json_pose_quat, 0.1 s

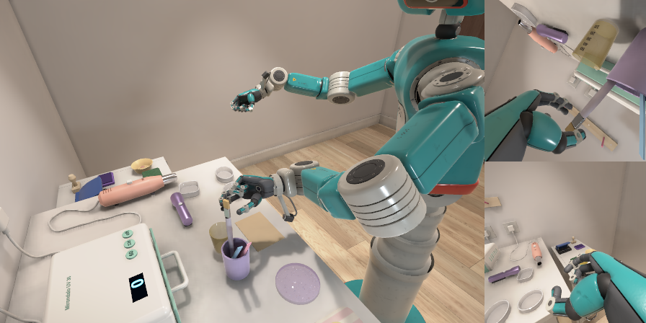R 498 -86 157, 4 86 -50, 100 -5 0, 13, tips 11 15 72, 11 47 73, 4 29 50, -7 26 44, -14 26 39. L 390 292 127, 31 95 5, -95 30 7, 27, tips 10 -11 82, 16 -48 83, 5 -49 83, -6 -27 40, -14 -26 37. Camera 235 640 459, 30 -80 -52, -95 -31 -6
{"right": {"position": [0.498, -0.086, 0.157], "rotation": [0.345, -0.627, -0.598, -0.359], "gripper": 0.013, "thumb": [0.011, 0.015, 0.072], "index": [0.011, 0.047, 0.073], "middle": [0.004, 0.029, 0.050], "ring": [-0.007, 0.026, 0.044], "little": [-0.014, 0.026, 0.039]}, "left": {"position": [0.390, 0.292, 0.127], "rotation": [0.569, -0.385, 0.573, 0.447], "gripper": 0.027, "thumb": [0.010, -0.011, 0.082], "index": [0.016, -0.048, 0.083], "middle": [0.005, -0.049, 0.083], "ring": [-0.006, -0.027, 0.040], "little": [-0.014, -0.026, 0.037]}}

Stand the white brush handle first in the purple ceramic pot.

{"right": {"index": [0.011, 0.047, 0.072]}, "left": {"position": [0.381, 0.263, 0.139], "gripper": 0.036, "thumb": [0.010, -0.008, 0.082], "index": [0.015, -0.054, 0.083], "middle": [0.005, -0.054, 0.083], "ring": [-0.006, -0.027, 0.042], "little": [-0.014, -0.026, 0.038]}}
